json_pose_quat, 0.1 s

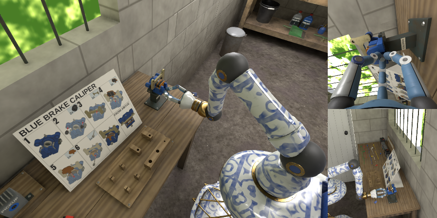R 613 -169 109, 100 0 0, 0 72 -70, 7, tips 0 -11 146, 10 6 146, -10 6 146. Base. Camera 299 450 786, 30 -58 -76, -85 -52 5
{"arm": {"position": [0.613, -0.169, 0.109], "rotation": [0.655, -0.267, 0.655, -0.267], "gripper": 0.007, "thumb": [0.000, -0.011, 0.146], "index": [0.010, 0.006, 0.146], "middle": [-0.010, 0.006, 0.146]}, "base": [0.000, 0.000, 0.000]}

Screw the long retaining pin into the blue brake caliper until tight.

{"arm": {"position": [0.615, -0.169, 0.108], "rotation": [0.698, -0.110, 0.699, -0.106], "gripper": 0.000, "thumb": [-0.002, 0.004, 0.138], "index": [-0.010, -0.005, 0.133], "middle": [0.007, -0.002, 0.137]}}
